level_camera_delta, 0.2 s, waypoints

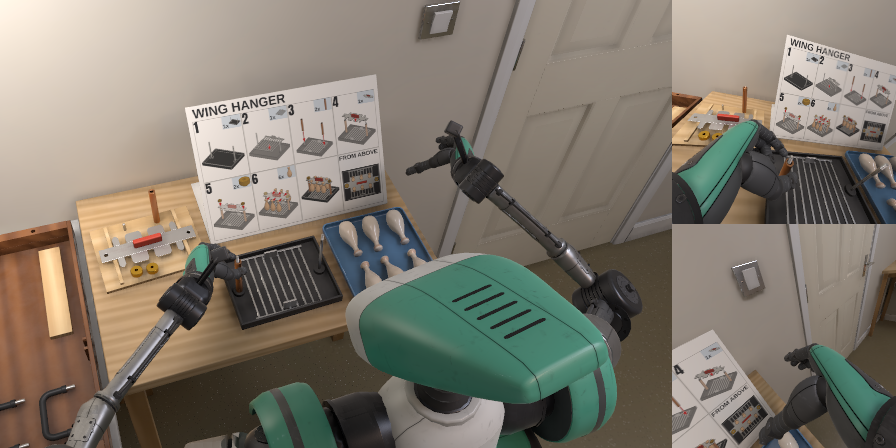R 266 958 1020, -60 65 47, 62 1 79, 96, tips 15 -12 123, 21 106 124, 4 106 125, -13 107 122, -28 104 102. L -112 1059 794, 62 65 45, 59 0 -81, 14, tips 15 -26 124, 15 -67 125, 6 -43 74, -10 -40 66, -21 -39 59. Base. Camera 1166, 6 76 65, 100 -8 0

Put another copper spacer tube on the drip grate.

R500500500i500500500r500500500 L492466500500499500499t500500500i500500500m500500500r500500499l500500500 B500500500
